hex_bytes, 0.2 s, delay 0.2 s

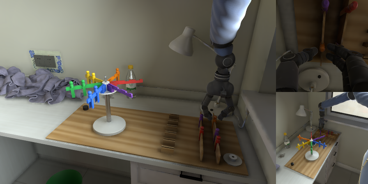R 354 477 779, 0 100 -1, -96 0 26, 23, tips 0 -24 176, 15 23 178, -15 22 178. Base. Camera 558, -1 41 91, 100 1 0

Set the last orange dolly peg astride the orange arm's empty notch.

800800800800800800E4B80082D8018007CC8018007BD7FF800800800
